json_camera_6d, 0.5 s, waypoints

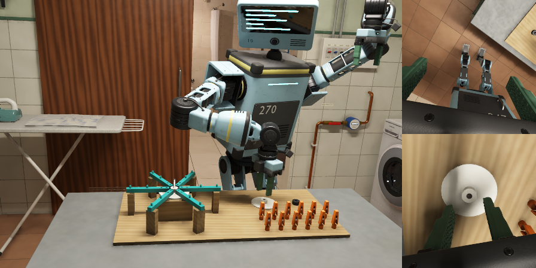R 225 199 1236, -4 96 27, 51 25 -82, 40. L 636 -275 1330, -4 96 27, -88 9 -47, 110. Base. Camera 1445, 4 -96 -27
{"right": {"position": [0.225, 0.199, 1.236], "rotation": [0.857, -0.104, 0.505, 0.514, 0.254, -0.820], "gripper": 0.040}, "left": {"position": [0.636, -0.275, 1.330], "rotation": [0.476, 0.256, -0.841, -0.878, 0.095, -0.468], "gripper": 0.110}, "base": [0.000, 0.000, 0.000]}

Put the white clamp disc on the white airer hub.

{"right": {"position": [0.229, 0.235, 1.247], "rotation": [0.855, -0.112, 0.507, 0.518, 0.248, -0.819], "gripper": 0.040}, "left": {"position": [0.636, -0.275, 1.330], "rotation": [0.476, 0.257, -0.841, -0.878, 0.094, -0.469], "gripper": 0.110}, "base": [0.000, 0.000, 0.000]}
